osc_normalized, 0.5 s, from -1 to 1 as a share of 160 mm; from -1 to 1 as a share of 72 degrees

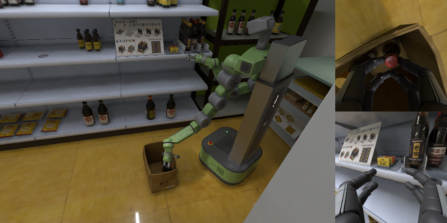R 589 52 942, 100 4 0, 4 -100 0, 64, tips 18 -40 147, 18 40 147, -18 40 147, -18 -40 146. L 198 591 249, 0 0 -100, -61 79 0, 21, tips 18 18 147, 18 -19 146, -18 -5 146, -18 4 146. Base. Camera -497 1189 1489, 61 -51 -60, -62 -78 3

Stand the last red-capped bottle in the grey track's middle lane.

[-0.119, 0.358, -0.666, -0.001, 0.002, 0.114, 0.00, 0.000, 0.000, 0.000, 0.000, 0.000, 0.000, 0.000, 0.000, 0.000, 0.000, 0.000, 0.000, 0.000, 0.000, 0.340, 0.000, 0.000, 0.000, 0.91, 0.000, 0.000, 0.000, 0.000, 0.000, 0.000, 0.000, 0.000, 0.000, 0.000, 0.000, 0.000, 0.000, 0.000, 0.000]
